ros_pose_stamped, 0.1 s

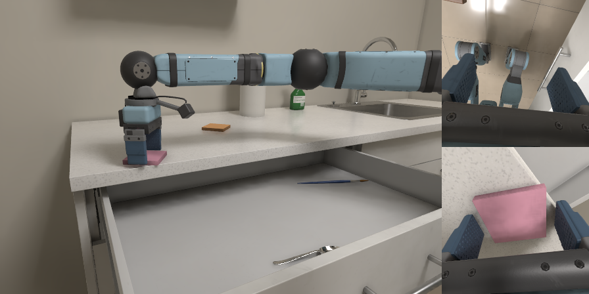R 708 -670 163, 0 0 -100, 51 86 0, 94. L 550 -87 225, 0 0 -100, 0 -100 0, 94. Camera 827 -63 340, -43 -86 -27, -89 45 0
right_pose: {position: {x: 0.7077, y: -0.6697, z: 0.1627}, orientation: {x: -0.265, y: -0.964, z: -0.001, w: 0.001}}
right_gripper: {position: 0.0940}
left_pose: {position: {x: 0.5498, y: -0.0866, z: 0.2250}, orientation: {x: -1.000, y: 0.000, z: 0.000, w: 0.000}}
left_gripper: {position: 0.0940}

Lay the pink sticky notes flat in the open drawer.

right_pose: {position: {x: 0.7086, y: -0.6701, z: 0.1577}, orientation: {x: -0.265, y: -0.964, z: 0.000, w: -0.001}}
left_pose: {position: {x: 0.5496, y: -0.0864, z: 0.2251}, orientation: {x: -1.000, y: 0.000, z: 0.000, w: 0.000}}
